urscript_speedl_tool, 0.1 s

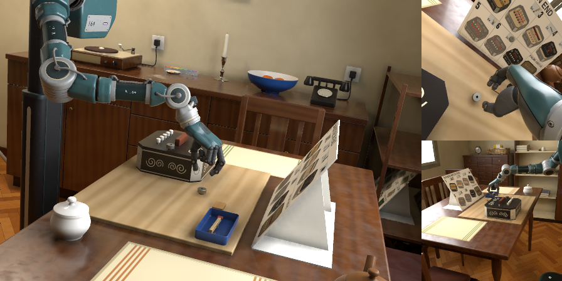R 44 468 1305, -1 100 -1, 96 1 -26, 36, tips 15 21 125, 24 72 125, 6 72 125, -10 41 66, -21 39 60. Base. Camera 1321, 4 28 96, 99 -13 0

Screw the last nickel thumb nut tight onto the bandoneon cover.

speedl(in_tool([-0.004, 0.004, 0.082, 0.00, 0.00, 0.00]), a=5)
rq_move(160)
set_thumb([0.000, 0.000, 0.000])
set_index([0.000, 0.000, 0.000])
set_middle([0.000, 0.000, 0.000])
set_ring([0.000, 0.000, 0.000])
set_little([0.000, 0.000, 0.000])
set_base([0.000, 0.000, 0.00])
